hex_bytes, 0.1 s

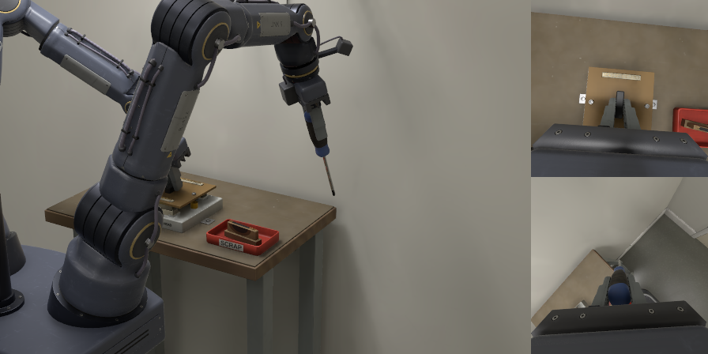R 96 526 1584, 25 94 24, 32 15 -94, 29. L -197 697 1736, 19 93 32, 86 0 -51, 13. Base. Camera 769, 0 37 93, 100 0 0

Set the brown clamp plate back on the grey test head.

800800800800800800FFF7F6800819800800800FF8800800800
